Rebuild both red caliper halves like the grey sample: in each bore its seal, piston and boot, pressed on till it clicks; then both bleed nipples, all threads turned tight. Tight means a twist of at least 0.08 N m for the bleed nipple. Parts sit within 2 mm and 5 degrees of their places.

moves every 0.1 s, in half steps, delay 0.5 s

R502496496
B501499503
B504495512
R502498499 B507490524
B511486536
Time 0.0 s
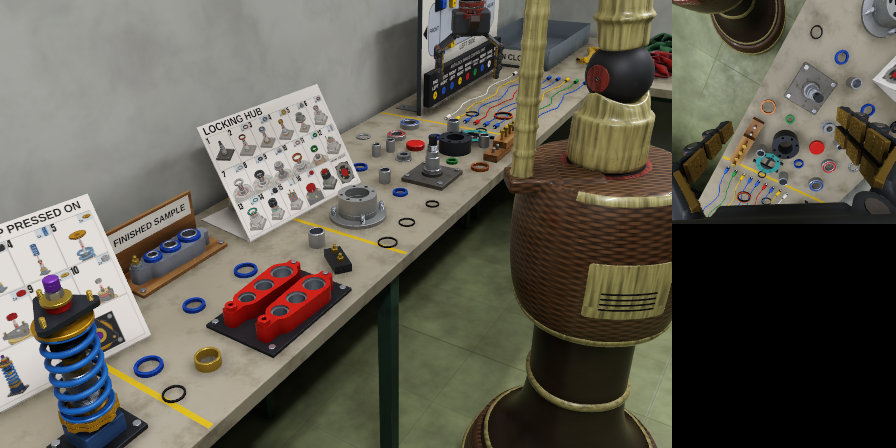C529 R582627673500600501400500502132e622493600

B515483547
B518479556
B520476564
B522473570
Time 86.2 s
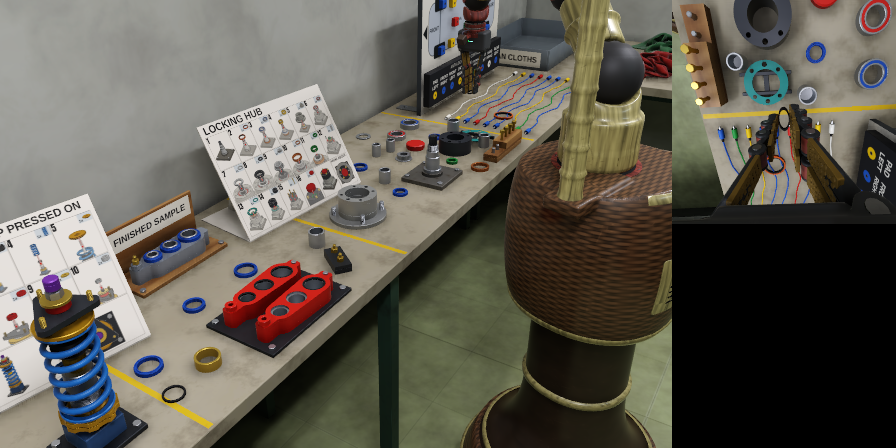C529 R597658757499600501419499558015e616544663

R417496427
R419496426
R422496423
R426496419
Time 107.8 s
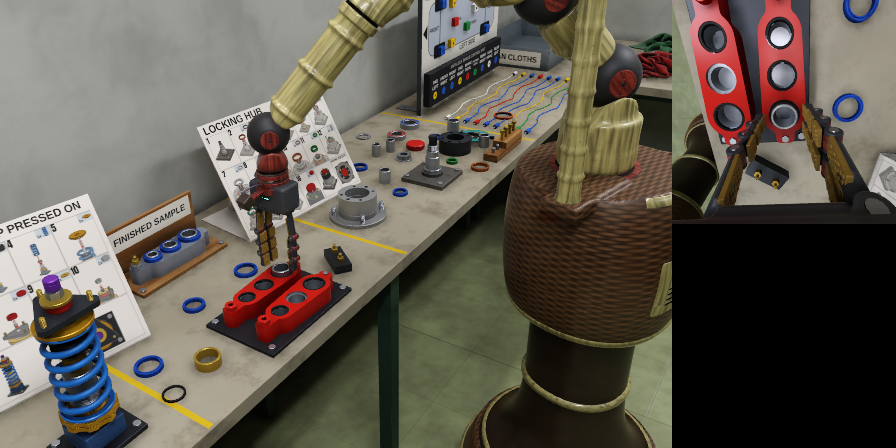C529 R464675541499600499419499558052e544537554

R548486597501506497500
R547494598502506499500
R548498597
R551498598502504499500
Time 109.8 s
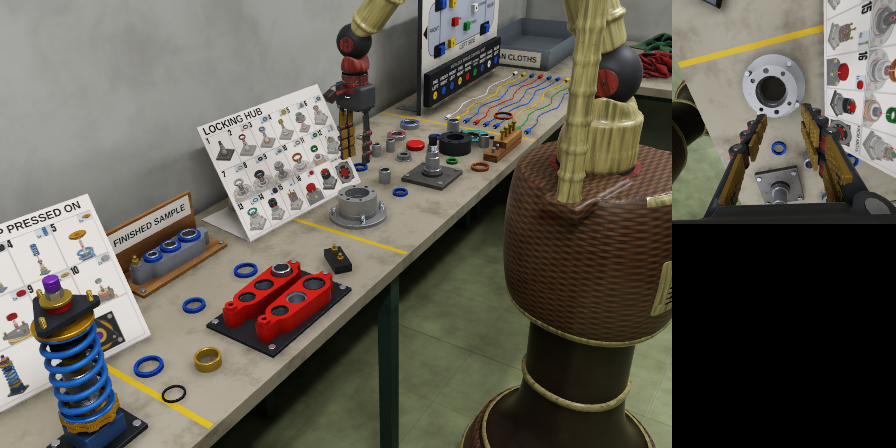C529 R509658636499600499430500572048e575514601

R540540581502504499500
R531564561503504501500
R518574533503504501500
R507568512
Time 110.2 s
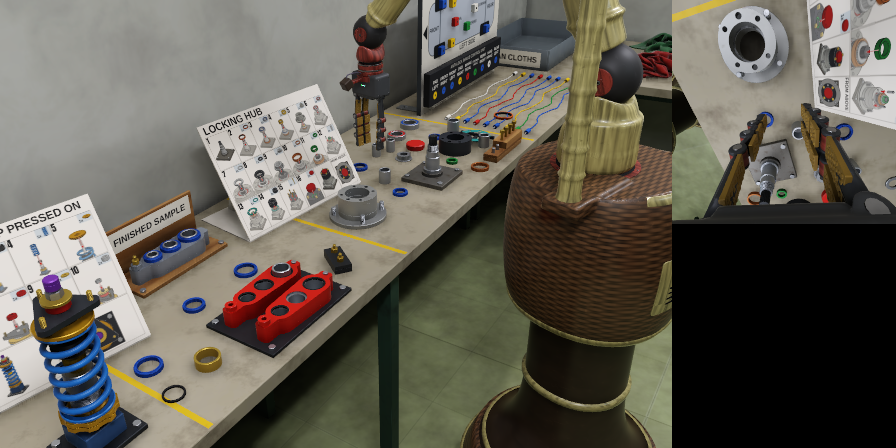C529 R519658657499600499433500574048e579515611

R502544499503502501500
R502520496500502500500
R503504498
hold
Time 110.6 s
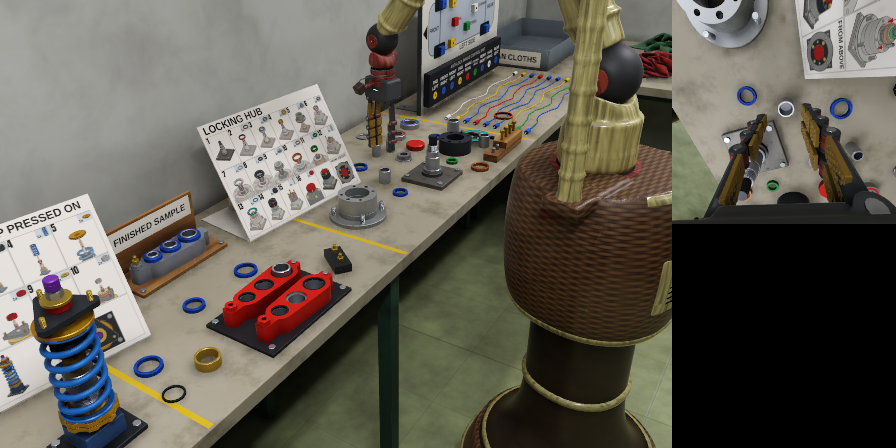C529 R526671671499600499435500576048e578524622

hold
hold
hold
hold
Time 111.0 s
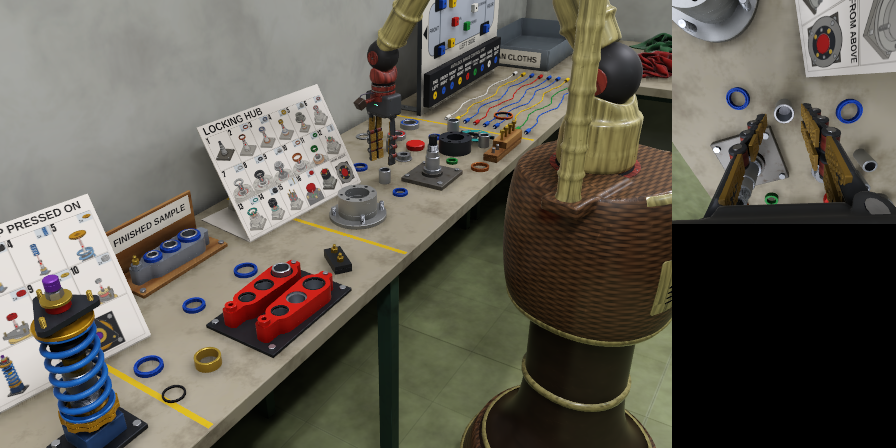C529 R526677671499600499436500577048e576528625

R502496499
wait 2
R502498499
hold
R503498501500502500500
R503502501500514500500
R504508500500528500500
R504510500500534500500
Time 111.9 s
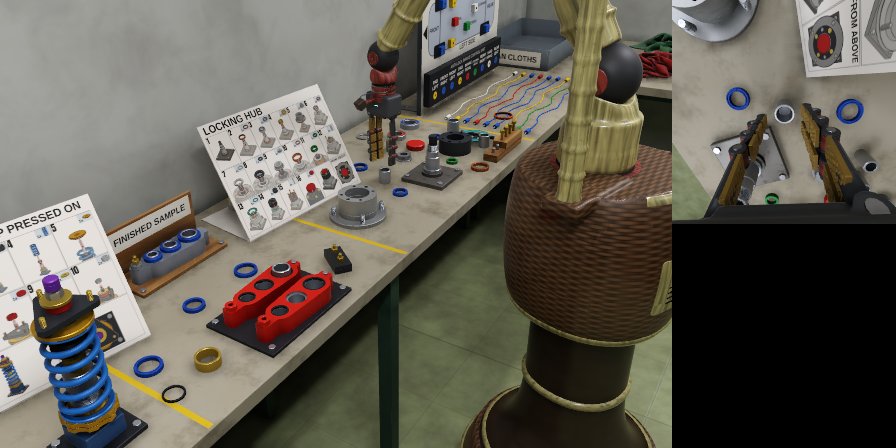C529 R526677671499600499436500577048e576528624

R504510502501532502500
R503516501501520502500
R503522501
R502520499
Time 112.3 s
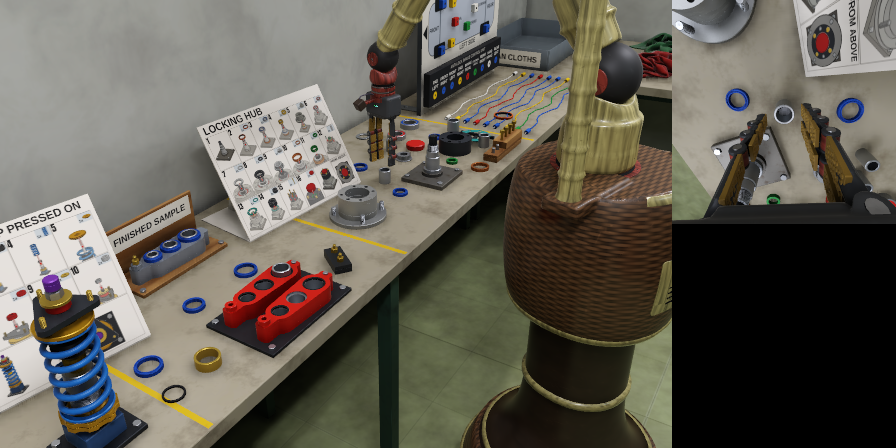C529 R526678671499600499442500582048e575529625

R502512499
R502504499
hold
R503496501500500500500
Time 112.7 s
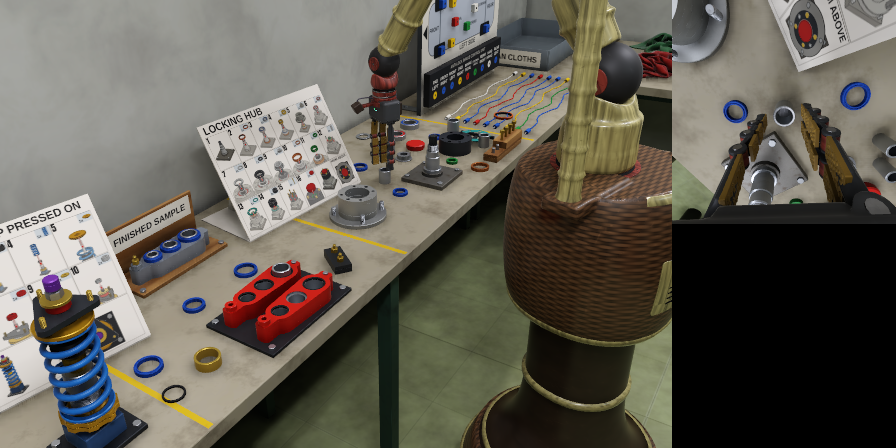C529 R526682672499600499459500591048e574531626

R503496501500500500476
hold
hold
hold
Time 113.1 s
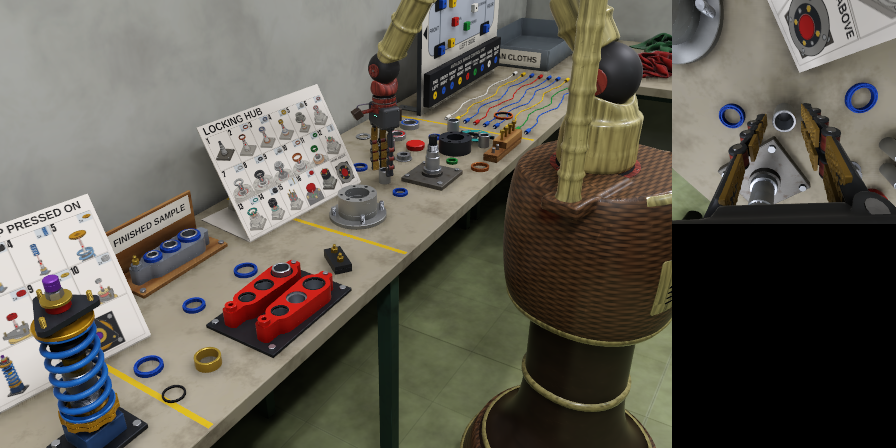C529 R526685672499600500458500591048e574533627

hold
hold
hold
hold
hold
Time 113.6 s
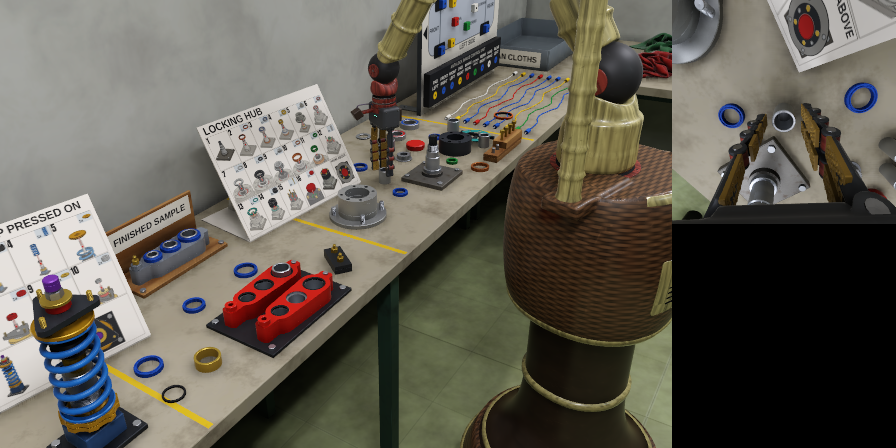C529 R526685672499600500458500591045e573533627

hold
hold
hold
R502490499
